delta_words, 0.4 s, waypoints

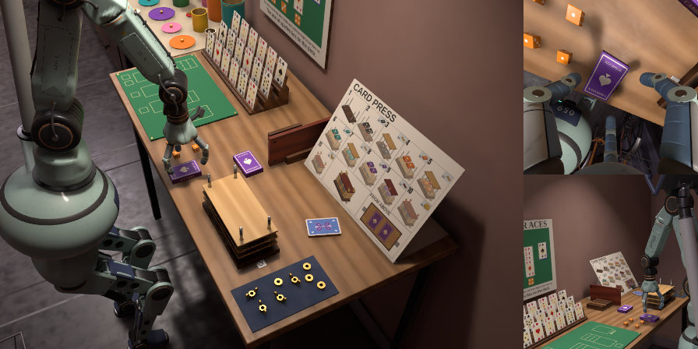R -226 1010 1074, 0 100 -1, 42 -1 -91, 94, tips 0 -55 147, 47 28 147, -47 27 147. Base. Camera 1079, 0 71 71, 100 0 0

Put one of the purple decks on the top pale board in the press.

R left 2 down 51 near 3 tipleft 1 open 1t500500500i500500500m500500500 B500500500
